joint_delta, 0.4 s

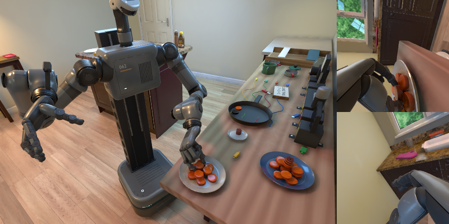R joints -11 53 48 131 -126 76 -85, 488 -390 292, 78 43 -46, 44 -89 -9, 96, tips 17 -13 122, 29 106 123, 6 107 125, -18 107 121. L joints 27 27 -45 109 16 -47 -28, 611 -17 36, 73 4 -69, -17 98 -12, 17, tips 16 -23 123, 25 -69 125, 6 -44 68, -13 -41 61. Torso joints 620. Camera 953 -345 576, -71 44 -54, 56 82 -7

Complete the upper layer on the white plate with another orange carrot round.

L499499499501498499501499t500501500i500501500m500500501r500500500
